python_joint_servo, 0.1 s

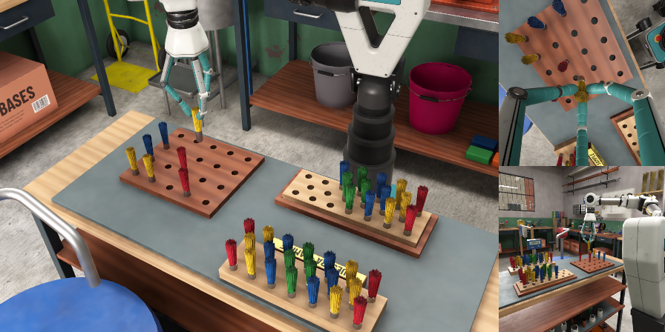R joints 133 50 -119 92 -67 91 100, 541 -245 1044, 0 0 -100, -44 90 0, 14, tips 0 -13 198, 11 6 199, -12 7 199. Torso joints 280. Base. Camera 1303 336 1659, -66 -40 -63, -47 88 -6
arm.servo_j([2.328, 0.867, -2.080, 1.602, -1.169, 1.585, 1.749])
arm.gripper.move(0.014)
arm.move_thumb(0.000, -0.013, 0.198)
arm.move_index(0.011, 0.006, 0.199)
arm.move_middle(-0.012, 0.007, 0.199)
torso.move(0.280)
base.move(0.000, 0.000, 0.000)

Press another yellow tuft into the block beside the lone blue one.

arm.servo_j([2.317, 0.769, -2.068, 1.673, -1.120, 1.519, 1.895])
arm.gripper.move(0.012)
arm.move_thumb(0.000, 0.006, 0.191)
arm.move_index(-0.015, -0.009, 0.187)
arm.move_middle(0.013, -0.007, 0.187)
